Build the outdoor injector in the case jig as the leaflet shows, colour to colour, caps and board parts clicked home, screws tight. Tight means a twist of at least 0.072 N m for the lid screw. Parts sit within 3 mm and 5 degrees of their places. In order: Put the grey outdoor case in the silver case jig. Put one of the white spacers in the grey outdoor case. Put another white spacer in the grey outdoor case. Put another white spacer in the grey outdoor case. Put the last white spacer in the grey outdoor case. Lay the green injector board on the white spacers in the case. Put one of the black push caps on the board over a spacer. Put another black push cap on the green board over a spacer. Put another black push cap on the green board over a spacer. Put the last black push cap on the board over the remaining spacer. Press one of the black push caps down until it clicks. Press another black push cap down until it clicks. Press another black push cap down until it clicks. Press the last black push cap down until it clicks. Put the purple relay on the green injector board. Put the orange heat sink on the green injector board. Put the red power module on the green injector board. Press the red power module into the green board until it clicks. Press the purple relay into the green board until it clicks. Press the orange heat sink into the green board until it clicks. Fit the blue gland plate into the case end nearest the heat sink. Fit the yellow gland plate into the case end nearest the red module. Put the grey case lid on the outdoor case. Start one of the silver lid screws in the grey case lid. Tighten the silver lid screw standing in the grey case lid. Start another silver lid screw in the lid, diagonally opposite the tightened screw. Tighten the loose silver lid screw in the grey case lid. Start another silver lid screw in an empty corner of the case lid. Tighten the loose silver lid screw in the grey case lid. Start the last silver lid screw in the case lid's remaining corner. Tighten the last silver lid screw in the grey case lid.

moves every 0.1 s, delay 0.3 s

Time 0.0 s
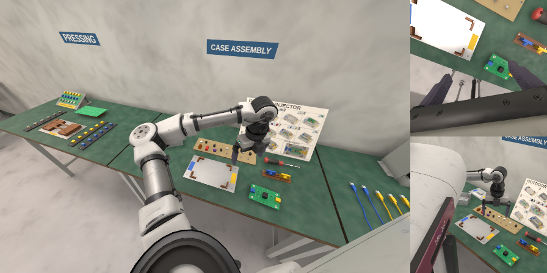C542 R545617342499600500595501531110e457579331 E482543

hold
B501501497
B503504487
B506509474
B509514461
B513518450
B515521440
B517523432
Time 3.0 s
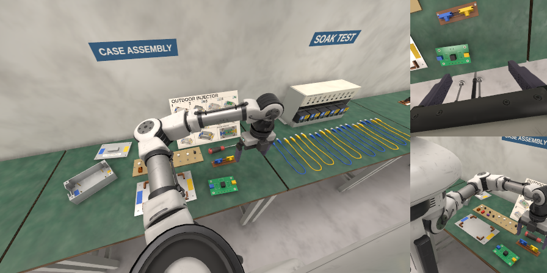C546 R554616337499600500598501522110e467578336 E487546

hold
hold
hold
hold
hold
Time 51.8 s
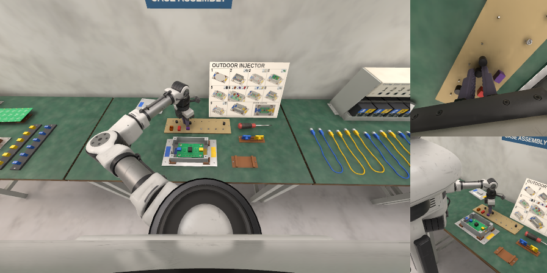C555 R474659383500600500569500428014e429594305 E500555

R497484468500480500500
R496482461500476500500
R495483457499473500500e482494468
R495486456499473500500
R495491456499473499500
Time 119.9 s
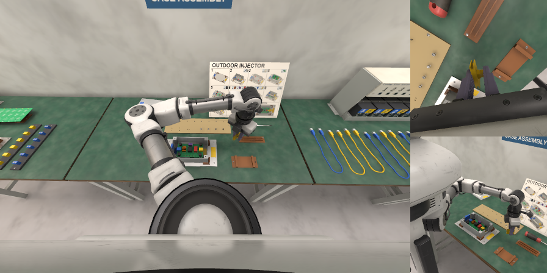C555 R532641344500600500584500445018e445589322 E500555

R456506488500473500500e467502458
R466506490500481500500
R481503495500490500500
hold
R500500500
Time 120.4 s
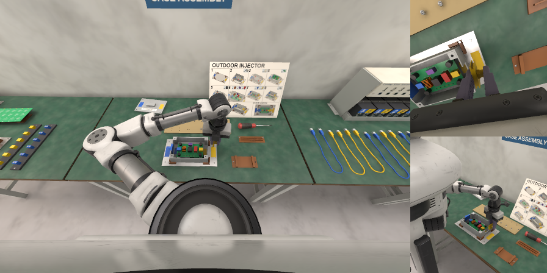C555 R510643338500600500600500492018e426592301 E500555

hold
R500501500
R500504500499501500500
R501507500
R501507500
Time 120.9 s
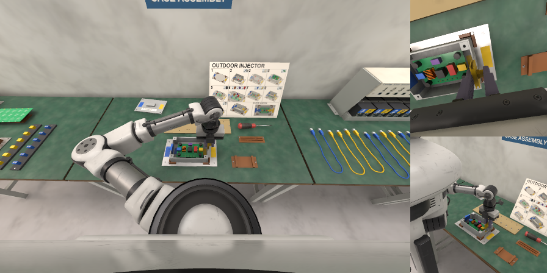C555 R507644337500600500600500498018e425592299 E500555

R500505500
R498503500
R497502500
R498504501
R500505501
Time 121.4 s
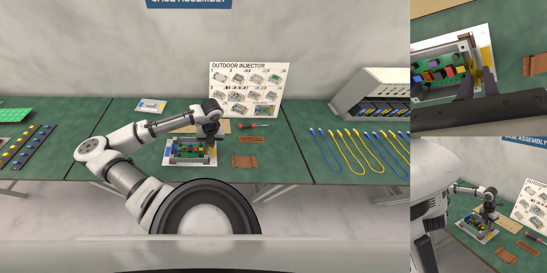C555 R507646337500600500600500497018e425593299 E500555

R501503499500500501500
R501502497
R500503498
R500503501
hold
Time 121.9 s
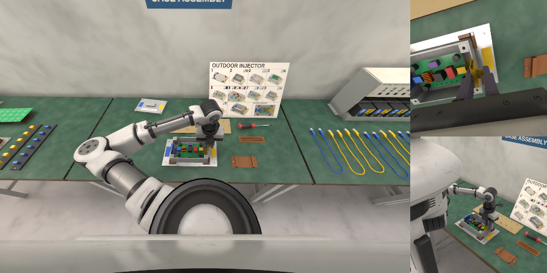C555 R507647337499600500600501497018e425594299 E500555

hold
hold
R500505500
R500510500
R500513500
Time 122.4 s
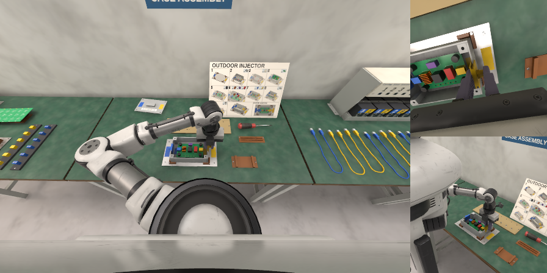C555 R507648337499600499600501497018e425594299 E500555

R500512500
R500510500
R500507500
hold
hold
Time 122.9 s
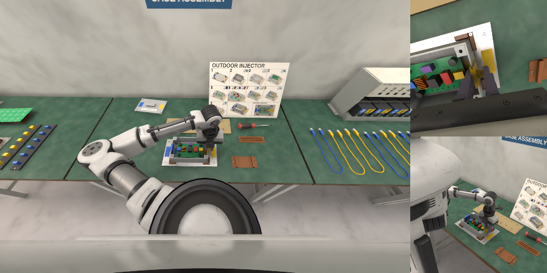C555 R507654337499600499600501497018e425597299 E500555

R500503500499500500510
R500503500499500500508
hold
hold
hold
hold
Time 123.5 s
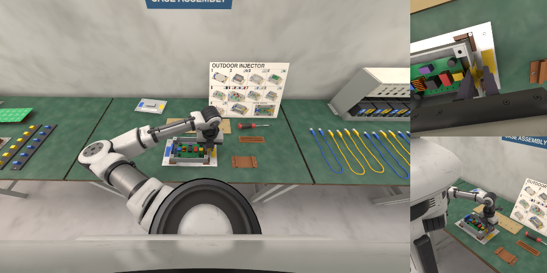C555 R507654337499600499600501497018e425597299 E500555

hold
hold
hold
R500499500
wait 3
R500477500e497486502
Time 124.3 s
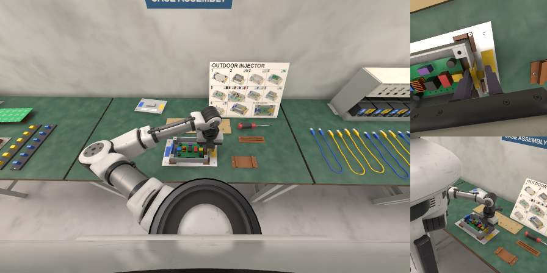C555 R507655337499600499600501497026e426598299 E500555

R500457500
R500464499
R500487499500500500500
R500499500
hold
hold
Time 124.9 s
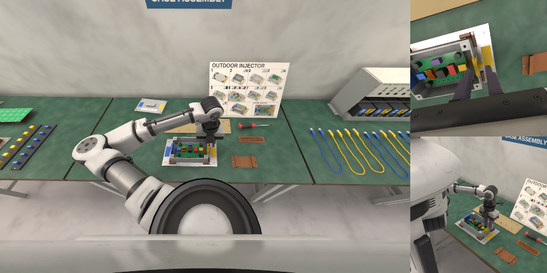C555 R507643337499600499600501497026e425591300 E500555

B500504500
B500511500
B500519500
B500526501
B500532501
B500537500
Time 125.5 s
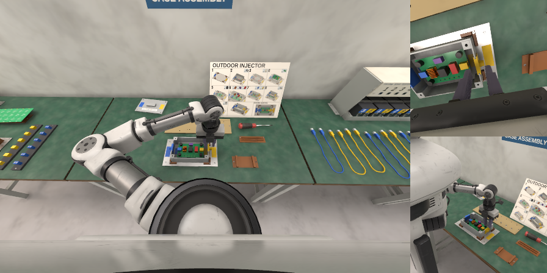C555 R506643337499600499600501497026e423591300 E500555

B501540500
B501541500
B500541501
B500538500
B500534500
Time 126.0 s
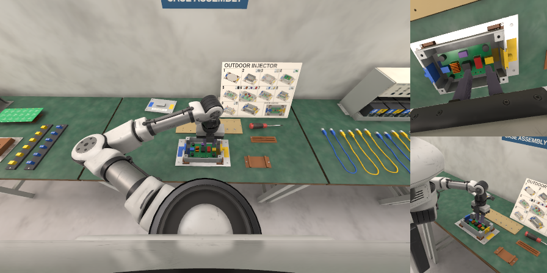C555 R507643337499600499600501497026e423591300 E500555

B501528500
B500522501
B500514501
B500507500
hold
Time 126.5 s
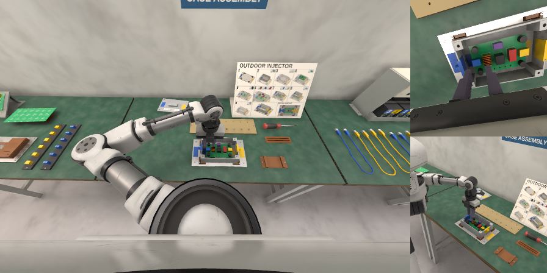C555 R507643337499600499600501497026e425591300 E500555

hold
hold
hold
R492499513501501500540
R483497527501501500540
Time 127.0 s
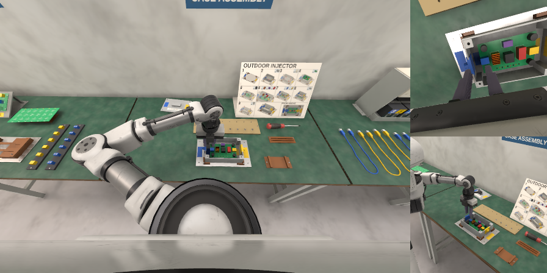C555 R507643337499600499600501497026e425591300 E500555

R475497540501502500540
R472498547502502500540
R470499550502502500529e500494502
R470499551502502500500e502495505
R469501551502503500500e504495508
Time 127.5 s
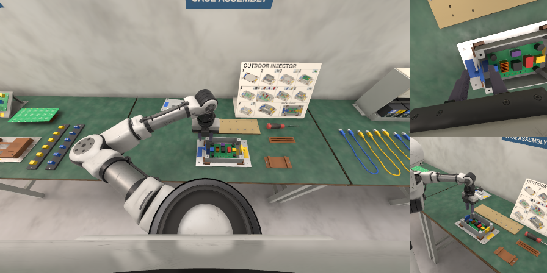C555 R499642349499600500600501495051e425591299 E500555

R470503551503503499500e506497510
R470504550503503500500
R469505550503502500500
R470507551503502500500
R470509551503502500500e515499520
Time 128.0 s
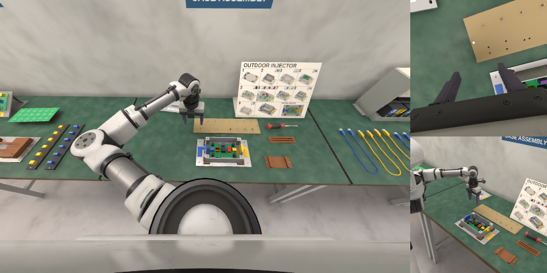C555 R484642375500600504600500491073e427588304 E500555

R471510550502503500500
R470511550502503500500
R471513550503502500500
R472515548503502500500
R476513542503502500500
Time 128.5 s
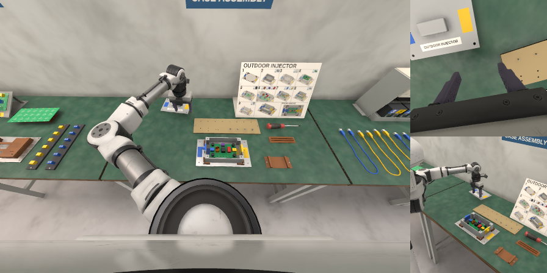C555 R468647401501600507599500486073e436589314 E500555

R481511532502502500500
R490506518
R497503507
R500500502
hold
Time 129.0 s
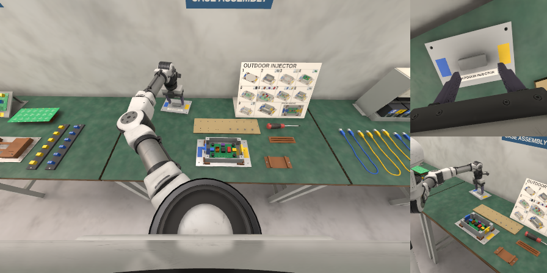C555 R456653421502600509598499483073e449591326 E500555

R500501501
R500506502e502498501
R500512503500499501500
R500514502
R500513501500499500460
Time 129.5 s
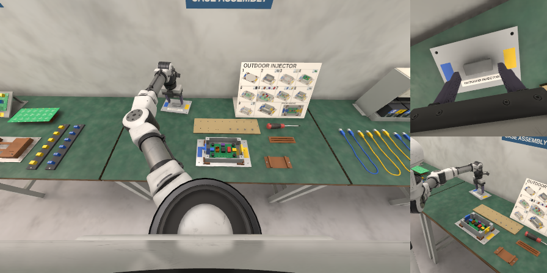C555 R456654423502599510598500482073e450591326 E500555

R500507500500500500460
R500503500500500500460
R500502500500500500460
R500502500500500500490
R500502500500500500490
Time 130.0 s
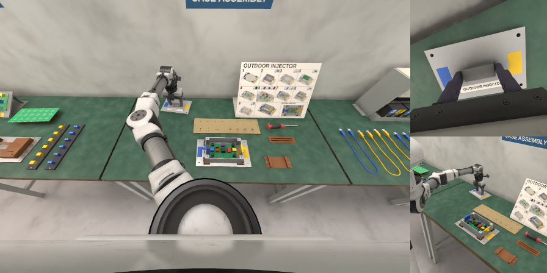C555 R456659423501599510599501483059e452592327 E500555

R500502500500500500490
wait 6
R500480500
R501461498
R509461488
R519479476500499500500e474491481
R527489466500498500500
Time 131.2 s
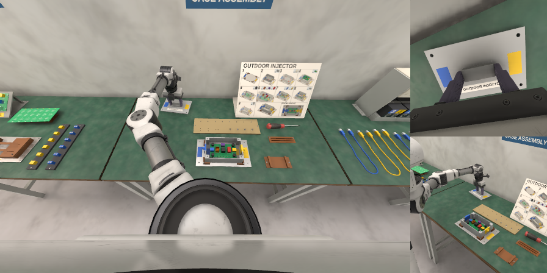C555 R456654423501599510599501484059e450589326 E500555

R533490459
R537490455499498499500
R537491454499498499500
R537492455499498499500e484499482
R537493454499498500500e487497485
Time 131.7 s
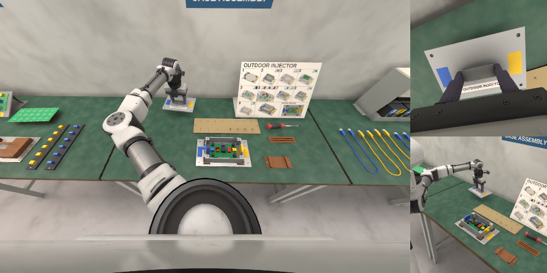C555 R469643406500599511599501486059e436587315 E500555

R537494454499498500500e490498488
R537496454499498499500e492503489
R537497455499498499500e494502492
R538498455500498499500e497503495
R538500454500498500500e499504498
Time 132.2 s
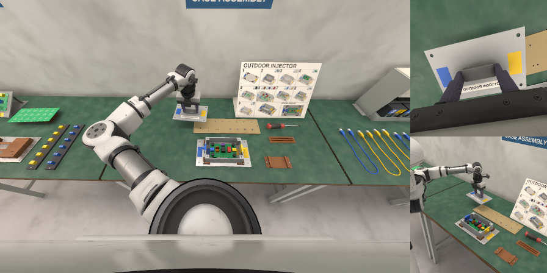C555 R486640385500599510599501490059e429587307 E500555

R538500454499498500500e503503503
R538502454499498500500e503502505
R537503455499498499500
R537504455499498499500
R536504456499498500500
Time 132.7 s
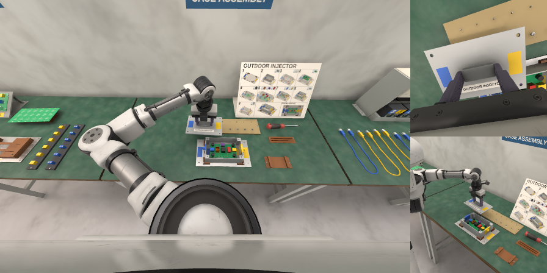C555 R505639361500599510600501493059e429589307 E500555

R532504462500498500500
R524504471
R513503484
R505501494
hold
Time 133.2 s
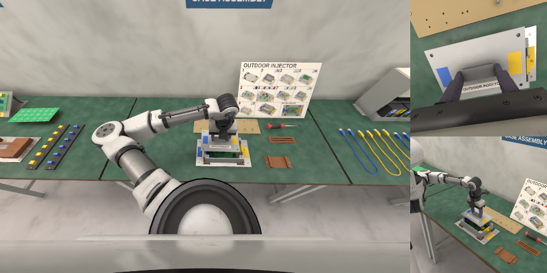C555 R523641339500599511600501497059e435592313 E500555

hold
R500504500
R500508500
R500509501500499499500e500503498
R500507501e499500498
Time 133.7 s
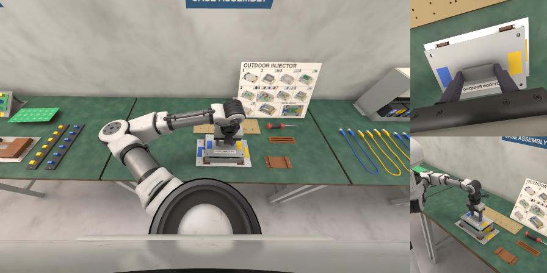C555 R524642337500599510600500497059e436592314 E500555

R499506500500500500500e500500499
R500506499
R500504500
hold
hold
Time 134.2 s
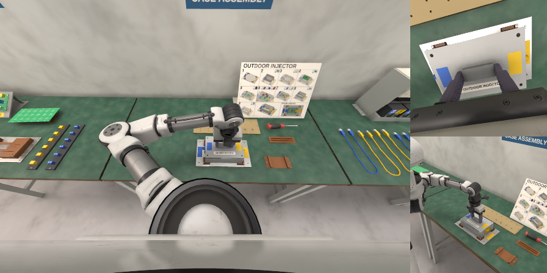C555 R524646337500599510600500497059e436594313 E500555

R500502500500500499510
hold
hold
hold
hold
hold
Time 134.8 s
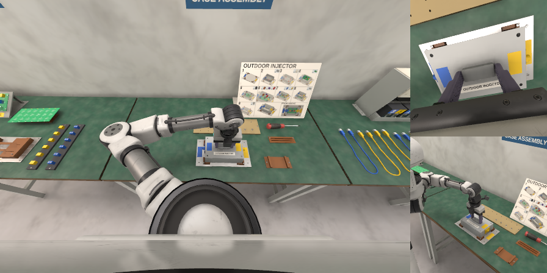C555 R524647337500599510600500498069e436594313 E500555

hold
hold
R500491500
R501483502500499500500
R504484512499493500500
R508491524498487500460
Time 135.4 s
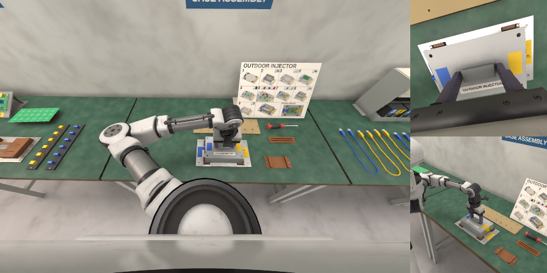C555 R524646337501599510600500498069e435594313 E500555

R513497537497480500460
R516500544496476500460e527498525
R517503546496474499500e529499524
R517507545497474499500e526502520
R515520540497475498461
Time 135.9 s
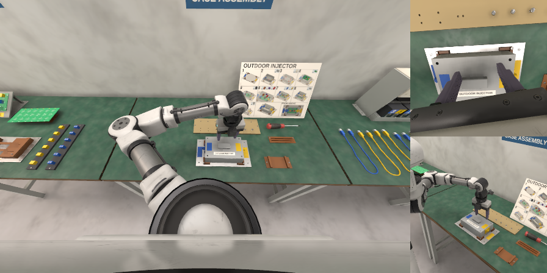C555 R529641351498600506597500523069e444592321 E500555

R513531534498476498500
R510533527498480498500
R508526521499486499500
R504515512
hold
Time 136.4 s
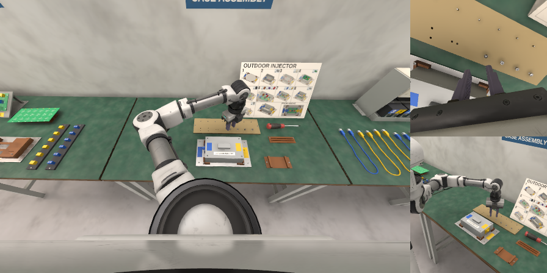C555 R537653371499600499577501564019e457598329 E500555

R500501500
hold
hold
hold
R500506501500499500500
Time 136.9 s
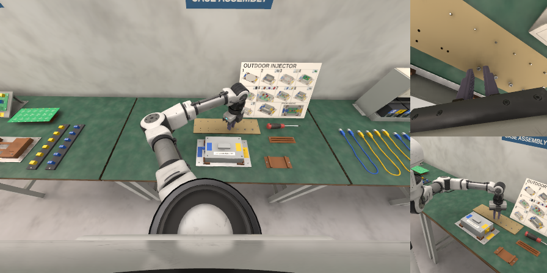C555 R538656373499600499575501566018e459600330 E500555

R500512501500499500488
R500512500
R500506500
hold
hold
hold
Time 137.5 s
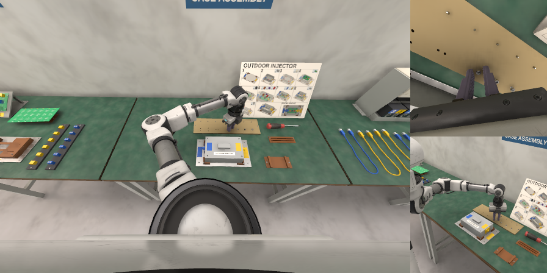C555 R538660373499600499575501567008e459602329 E500555

R500500500500500500497
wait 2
R500491500e498493501
R501482498e498489502
R502476492500501500500e498488502
R504474484e495489500
R507469477500502500500e496486501
R508465472500502500500
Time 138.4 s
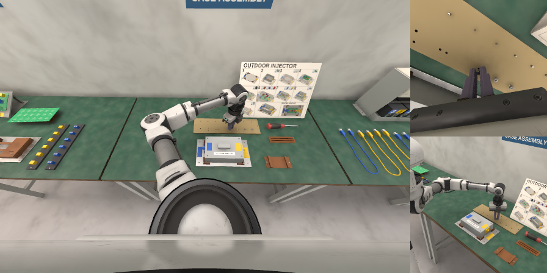C555 R538655372499600499575501567008e458598330 E500555

R510473466500503500500
R510486463
R510501466499502500500
R508509473
R505509484e500505499
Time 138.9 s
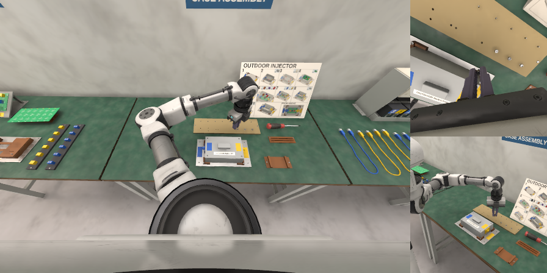C555 R542640359500600500577500563008e457594330 E500555

Re500500500
hold
hold
R500503500500501500500
R499506500
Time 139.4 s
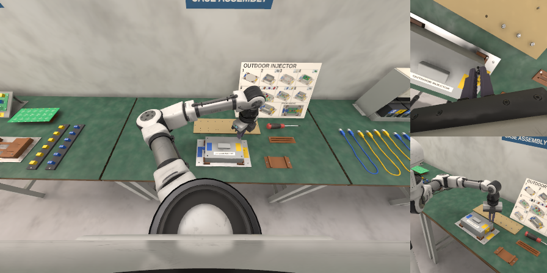C555 R544643349500600499578501563008e457596330 E500555

R499509500
R499509500
R500506500
hold
hold
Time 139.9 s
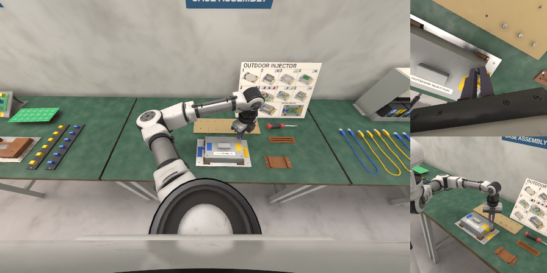C555 R544645349500600499579501562008e457597329 E500555

hold
R500502500500506500500
R500503500500514499500
R500503500500525499500e499495500
R500501500500534500500
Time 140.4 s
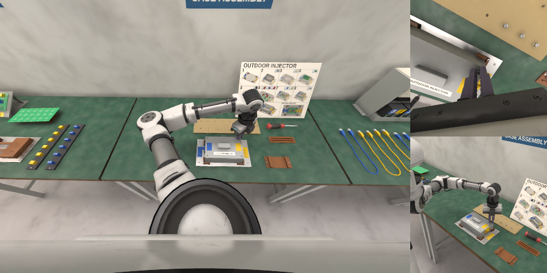C555 R544646349500600499580501560008e457598329 E500555

R500500499500543500500
R500500499500550500500e499493501
R500500499501554500500
R500500500501554500500e498490501
R499501500500554500500
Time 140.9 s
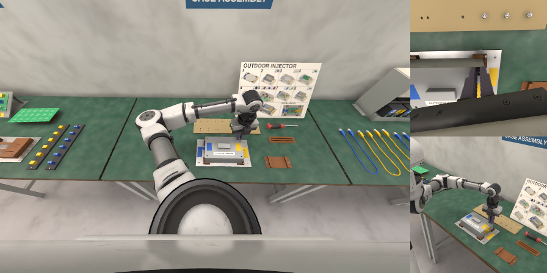C555 R544647349500600499600500500008e456595329 E500555

R499501499500554500500
R499501499500554500500e500492501
R499501499500554500500
R499501500500554500500
R499501500500554500500e500493501
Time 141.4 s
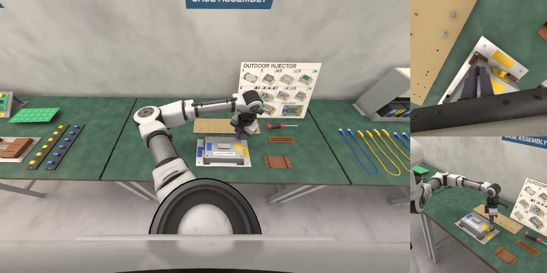C555 R545647349500600499549499413008e456591330 E500555

R499501500501554500500
R499501500501554500500
R499501500501554500500e499494500
R499501501501555500500
R499501501501555500500
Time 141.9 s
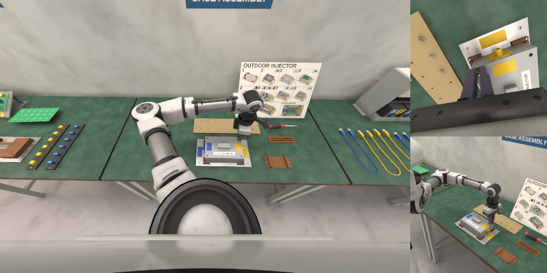C555 R545647349500600499466499406008e456588330 E500555

R499501501501554500500e501493501
R499501501501554500500
R500501501501554500500
R500501501500554500500e501495501
R500501501500554500500
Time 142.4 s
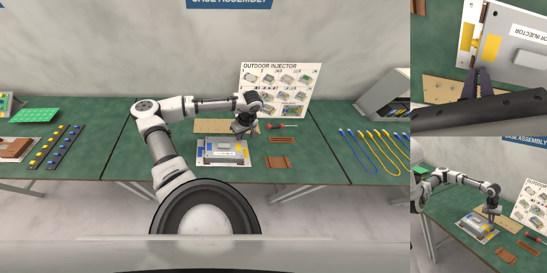C555 R544647349500600499403500475008e456585331 E500555

R500501501501554499500
R501501501501551499506e500496500
R501501501501537499500
hold
R501501501500485500500
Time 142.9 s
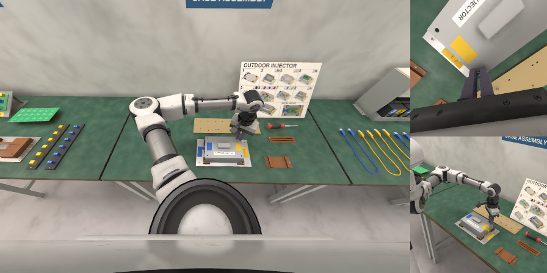C555 R544647349500600499423501564008e456583331 E500555

R500500500500458500500
R500500500500444500500e501503500
R500500500499441500500
R500500500499441500500e501503500
R500500500500441500500
